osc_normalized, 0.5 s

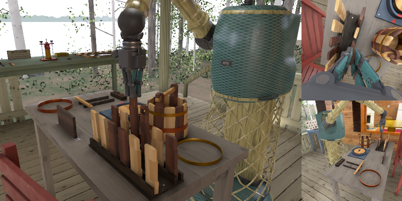R 838 37 1030, -1 0 -100, -100 4 1, 9. Base. Camera 1326 687 1271, -63 -71 -32, -75 66 1

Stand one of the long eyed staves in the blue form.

[-0.050, -0.082, 0.640, 0.003, 0.000, 0.408, 1.00, 0.000, 0.000, 0.000]
